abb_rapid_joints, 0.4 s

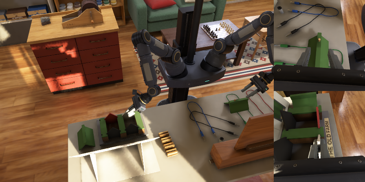R joints 53 30 28 109 76 -65 130, 380 -578 92, 1 -76 -65, -100 -1 0, 5. L joints 15 29 -4 103 31 61 53, 436 185 115, -1 -72 -69, -100 1 0, 46. Torso joints 484. Base. Camera 1259 -672 1148, -70 13 -70, 22 98 -4
T_ROB_R: MoveAbsJ [53.4,30.0,28.0,108.9,75.9,-64.7,130.1], vmax, fine, tool0;
T_ROB_R: g_MoveTo 5.1;
T_ROB_L: MoveAbsJ [15.4,29.4,-3.7,103.3,30.6,60.6,52.6], vmax, fine, tool0;
T_ROB_L: g_MoveTo 45.8;
Set_torso [484.1];
Set_base [0.0,0.0,0.0];

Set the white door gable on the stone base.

T_ROB_R: MoveAbsJ [53.4,30.0,28.0,108.8,76.0,-64.7,130.1], vmax, fine, tool0;
T_ROB_R: g_MoveTo 26.1;
